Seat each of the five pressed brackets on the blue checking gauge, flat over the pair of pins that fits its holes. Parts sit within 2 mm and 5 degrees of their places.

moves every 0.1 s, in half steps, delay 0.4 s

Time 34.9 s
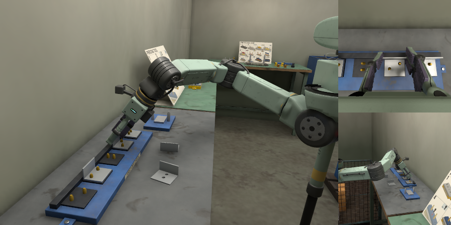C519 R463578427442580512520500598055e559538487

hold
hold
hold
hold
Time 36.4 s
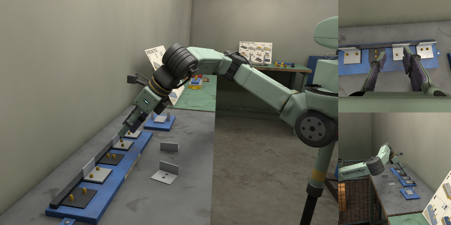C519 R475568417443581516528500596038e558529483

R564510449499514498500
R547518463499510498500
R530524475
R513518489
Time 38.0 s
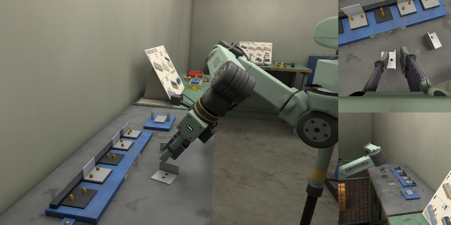C519 R503576396449582527547500588027e549521468

hold
R500500500
R500500500500500500482
hold
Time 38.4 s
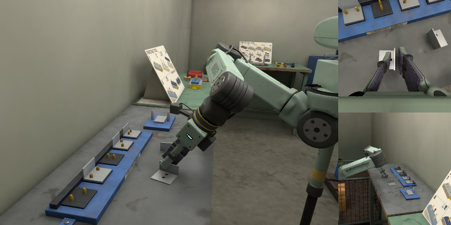C519 R503581396449582526546500589018e548523469

hold
hold
hold
hold
hold
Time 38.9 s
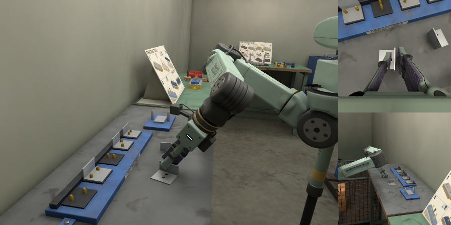C519 R503581396449582526546500589013e548524469

hold
hold
hold
R498482501500498500500
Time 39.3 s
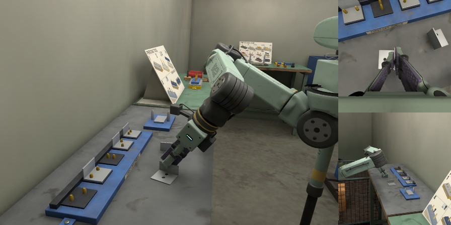C519 R503581396449582526546500589003e548524469

R496462501500492500500
R487452503500476500500
R476454506500460500500
R464464509500450500500
R458472509500444500500
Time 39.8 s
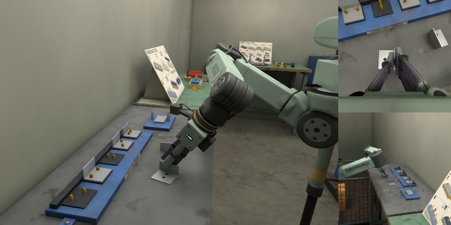C519 R503580396449582526546500589002e548523469

R456482509500442500500
R454488510499442502500
R454492510499444502500
R454494510499444502500
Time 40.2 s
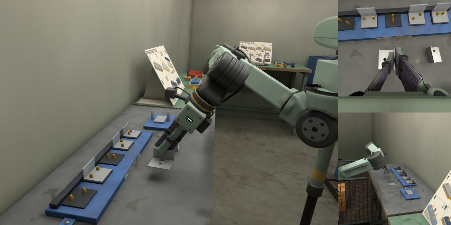C519 R499571397445582513522500598002e554525477

R454498510500444500500
R454500510500444500500e494566513
R456500509500444500500e487558503
R454500510499442502500
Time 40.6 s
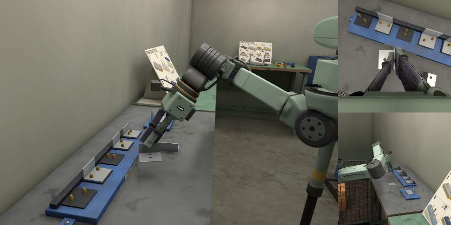C519 R489568399444582489481500598002e559537486

R454498510499444502500
R454500510499442502500
R456500511500444500500
R455502512500444500500
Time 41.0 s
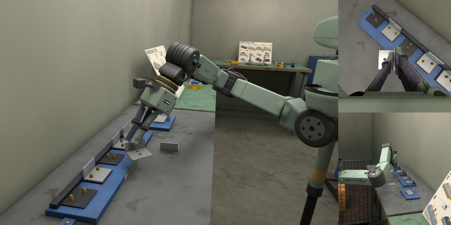C519 R479568401454583468443500582002e558549489

R456504511501446502500
R456506511501450502500
R460514510501466502500
R469522508502482501500
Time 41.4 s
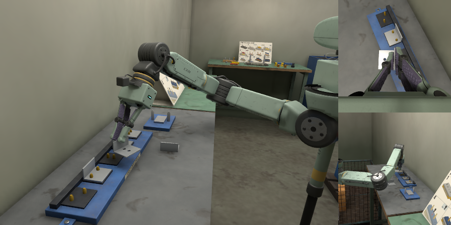C519 R470568403471582451415501552002e551556484

R484518504
R493510502
hold
R500500500
